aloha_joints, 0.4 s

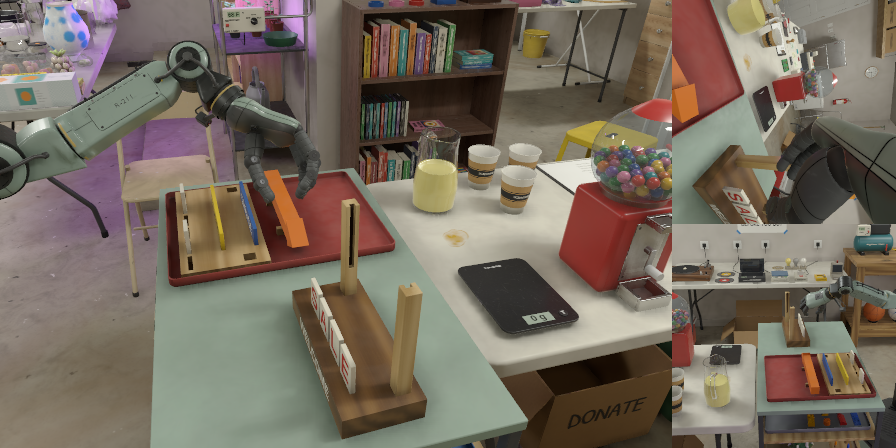R joints 38 15 99 -40 -78 -7, 425 -471 226, -50 -42 -76, 65 -76 0, 37, tips 19 28 148, 27 84 150, 5 84 150, -16 85 146. Torso joints 776. Base. Camera -287 -861 650, 79 33 -52, 39 -92 1
[0.666, 0.262, 1.727, -0.702, -1.370, -0.129, 0.32, 0.019, 0.028, 0.148, 0.027, 0.084, 0.150, 0.005, 0.084, 0.150, -0.016, 0.085, 0.146, 0.776, 0.000, 0.000, 0.000]

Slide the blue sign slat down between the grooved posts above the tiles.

[0.485, 0.273, 1.616, -0.779, -1.417, 0.084, 0.32, 0.019, 0.028, 0.148, 0.027, 0.084, 0.150, 0.005, 0.084, 0.150, -0.016, 0.085, 0.146, 0.776, 0.000, 0.000, 0.000]
